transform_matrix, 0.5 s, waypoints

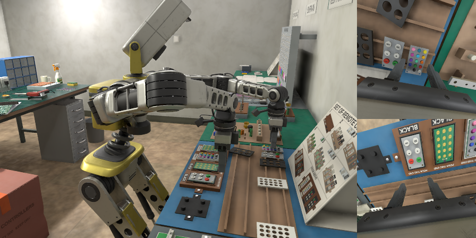R 383 -93 886, 0 1 -100, -9 100 1, 56. L 535 249 844, 0 0 -100, -8 100 0, 56. Base. Camera 518 -908 1300, -32 90 -30, 94 33 -1
right matrix: -0.996 -0.087 -0.002 0.383 -0.087 0.996 0.007 -0.093 0.001 0.007 -1.000 0.886; gripper: 0.056
left matrix: -0.996 -0.085 -0.001 0.535 -0.085 0.996 0.000 0.249 0.002 0.000 -1.000 0.844; gripper: 0.056
base: 0.000 0.000 0.000

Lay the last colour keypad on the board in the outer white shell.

right matrix: -0.995 -0.100 0.000 0.470 -0.100 0.995 0.000 -0.276 0.000 0.000 -1.000 0.886
left matrix: -0.997 -0.082 0.001 0.536 -0.082 0.997 0.001 0.248 -0.001 0.001 -1.000 0.843
base: 0.000 0.000 -0.001
